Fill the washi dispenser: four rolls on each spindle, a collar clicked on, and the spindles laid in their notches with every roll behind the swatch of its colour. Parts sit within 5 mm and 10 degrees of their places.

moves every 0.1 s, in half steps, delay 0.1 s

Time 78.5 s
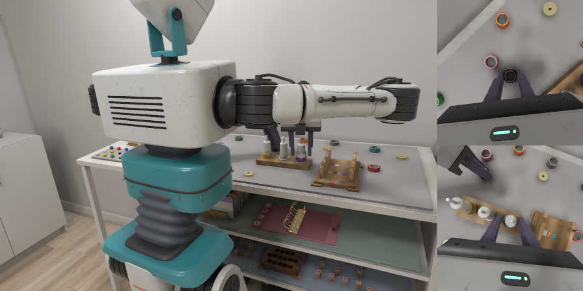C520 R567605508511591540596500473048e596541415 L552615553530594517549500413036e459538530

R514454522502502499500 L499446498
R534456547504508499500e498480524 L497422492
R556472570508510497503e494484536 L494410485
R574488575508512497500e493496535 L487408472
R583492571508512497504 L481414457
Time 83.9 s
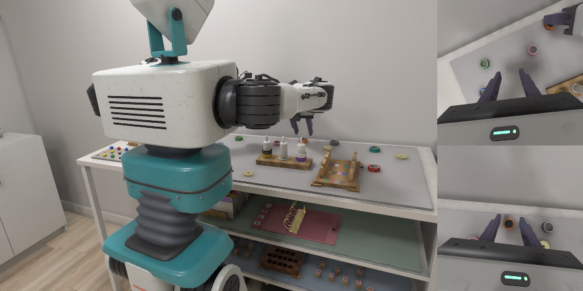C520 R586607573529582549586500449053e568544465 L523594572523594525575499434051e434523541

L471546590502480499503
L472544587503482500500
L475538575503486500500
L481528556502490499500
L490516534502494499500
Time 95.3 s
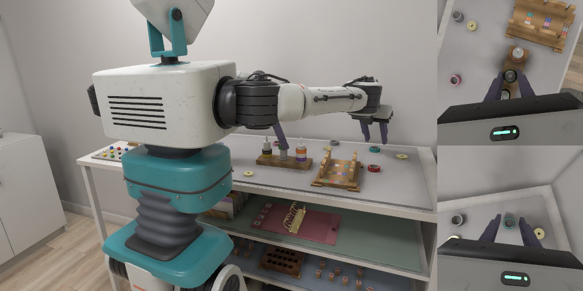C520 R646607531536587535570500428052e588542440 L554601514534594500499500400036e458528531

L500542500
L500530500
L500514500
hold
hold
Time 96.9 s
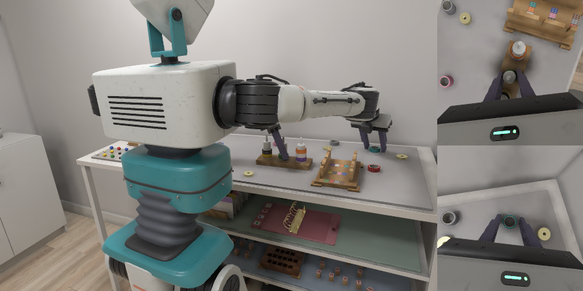C520 R646615530536587535570500428052e587546441 L554609514534594500499500400036e458533531

hold
hold
R500500500500500500497
R497496500 L500496500
R485480496500496500500 L500472500
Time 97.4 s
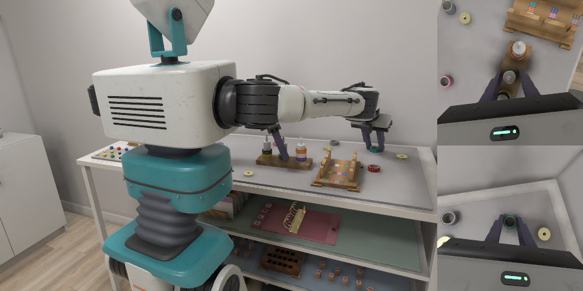C520 R646615531536587535570500428036e587546441 L554609514534594500499500400048e458533531

R469462491500492500500 L501444502
R444450481500490500500 L500418507499498498500e496450501
R422448478500486500500 L501404514499494498500e488444501
R412448475500482500500 L501402532500486497500e490452500
R410450474498482501500 L503416552502478496500
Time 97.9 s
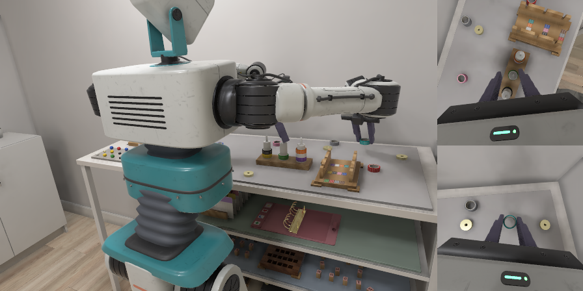C520 R629602526532586539578499437036e594540425 L554587518535593502505500400048e456521531

R410450474500482503500 L504448571504472495500
R408450475500482503500 L506480582503466493503
R410450474498482501500 L505510588504464492500
R410452474498482501500 L505526588504464492500
R409450477500482503500 L505536588504464492500
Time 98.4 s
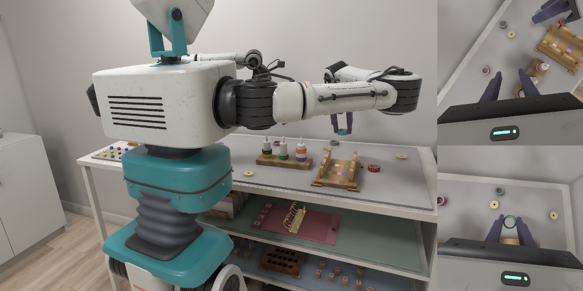C520 R606589519526586543586499449036e596536416 L555582538538591514532502405048e454519532

R408450475500482503500 L503538586504464492500
R407452474498482501500 L503544586504464492500
R405458475498482501500e501480494 L502550585504466492500
R402476474498482501500e500480497 L501564576504470492500
R404500473498482501500e500494503 L501570563503474493503
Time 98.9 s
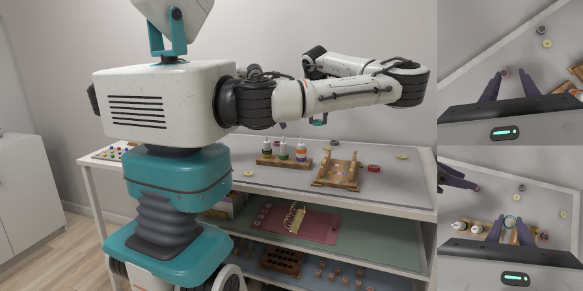C520 R581577512518586547593500464036e597531412 L556594562537588530562501421051e457526532

R430538482498486501500e501514502 L504564539502484496500
R460570489500492503500 L503548518503492498500
R482570496500496503500 L501526504
R493550497
R499526498
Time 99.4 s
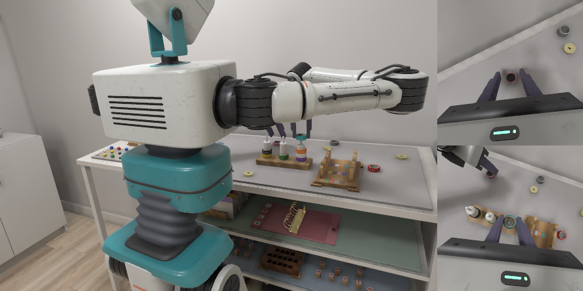C520 R567590509514587548596500473036e597534412 L556607569536586535570500429054e460535530

L500500500
hold
hold
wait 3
R501504502
R502508503
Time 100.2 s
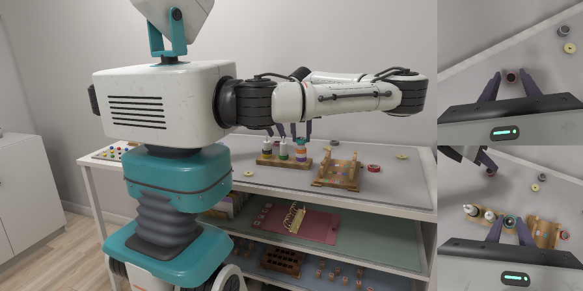C520 R567592508513587548596500473036e597536412 L556607569536586535570500429054e460535530

R500514503
R498520501
R499522498
R500522500
R500514500
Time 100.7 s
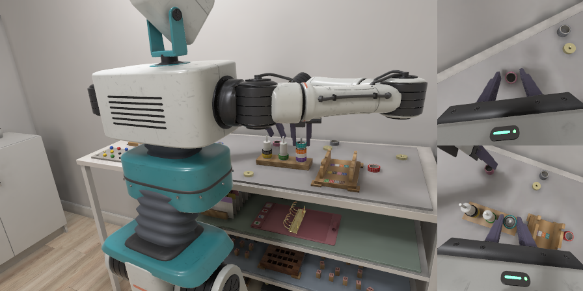C520 R567596509513587548596500473036e597537412 L556607569536586535570500429054e460535530

hold
hold
L500516500
L500534500500500500497
L500538500
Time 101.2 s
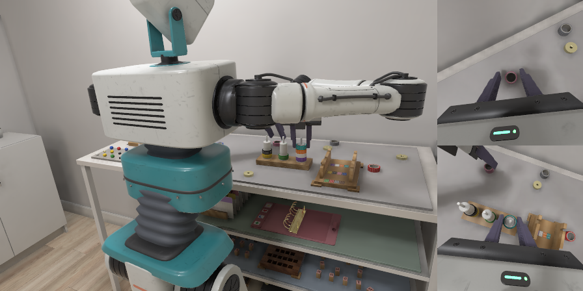C520 R567598509513587548596500473037e597538412 L556609569536586535570500429054e460535530

L500532500
L502516499
L502506499
hold
R500500500500500500511 L500500500500500500483
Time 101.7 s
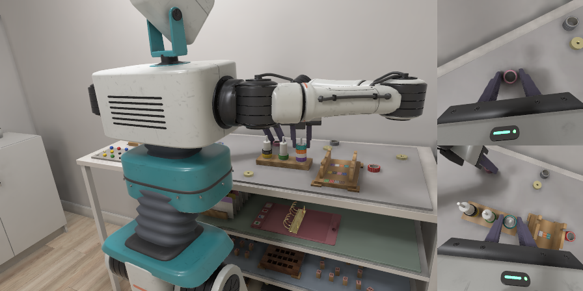C520 R567597509513587548596500473037e597538412 L556615569536586535570500429051e461539529

hold
hold
hold
hold
hold
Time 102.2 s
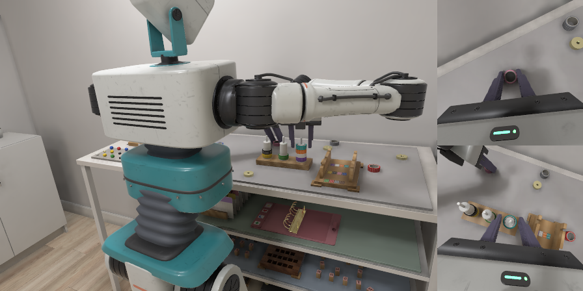C520 R567597509513587548596500473048e597538412 L557615569536586535570500429036e461539529

R500496500 L499496498
R500476500500504500500 L495478489
R503454498498510501500 L490458475
R510446493496520505500 L483442456
R519448491495530506500 L478434439
R529460489493534507500 L475432432
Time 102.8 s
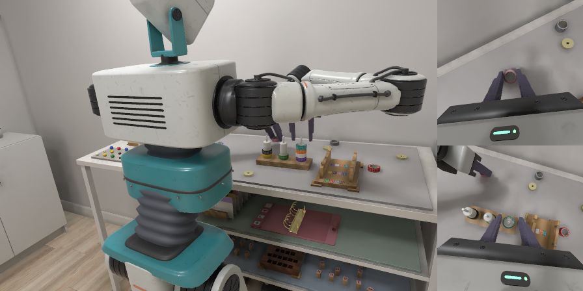C520 R569589508516587546594501465048e597535413 L554607564536586535570500429036e457532532

R539472486493536507500 L473432428
R549484482494536509500 L474434427
R555494480494534509503 L474434427
R562504477493534507500 L473434426
R568510475493534507500e501496484 L475436424
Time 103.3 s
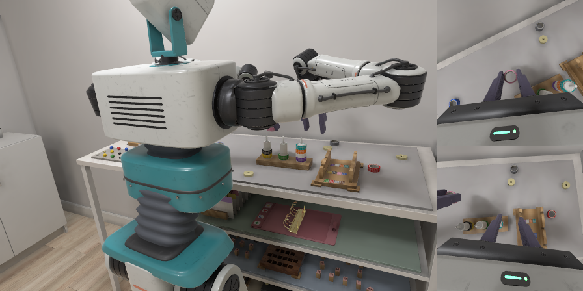C520 R580582504522591534577506436048e597532413 L547588544537586536570500429036e450518534

R573516474493534507500e501498482 L471454420
R574522473495534506503e501502484 L471480420
R574524473495536506500 L480526442
R574526473493536507500 L489564468e514518499
R573530474493534507500 L495570486
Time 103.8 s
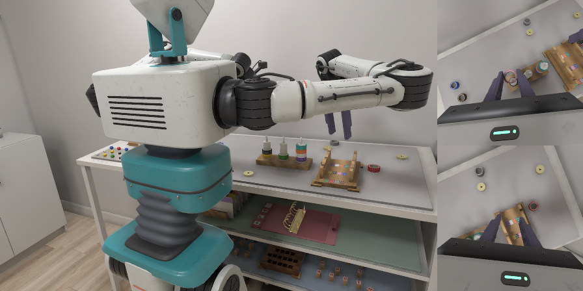C520 R600587496524595521551506414052e597532409 L540580524536586536570500429036e448510533

R570532474495534506500 L499550496
R566536475495534506500 L500526497
R561540478495534506500 L500508500
R550548481495532506500
R538552485495530506500
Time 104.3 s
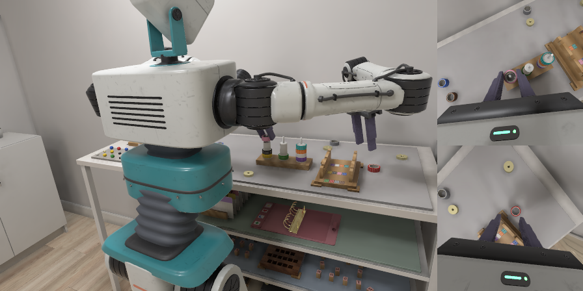C520 R619597489521598507519503402052e597535410 L539591522536586535570500429036e451515533

R523548491495524504500
R511538495497518502500
R503522498
R502506499500502500500
R500500500
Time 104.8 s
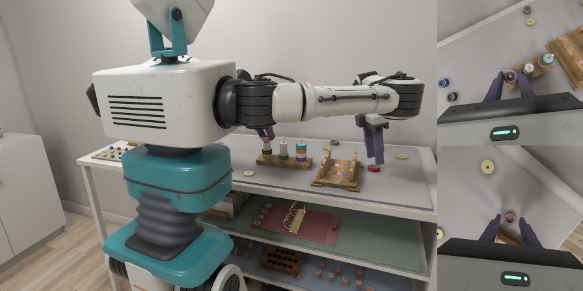C520 R625608487517599500499500400052e596538414 L539592523536586535570500429036e451515533

hold
hold
L500504500
L498508501
L500514500
L500520500
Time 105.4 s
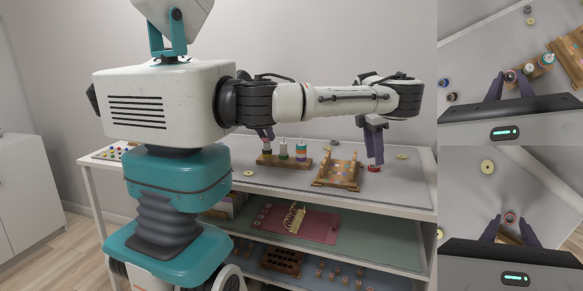C520 R625608487517598500499500400052e596538414 L539592523536586535570500429036e451515533

L500528500
L500532500
L500528500
L500520500
L500512500
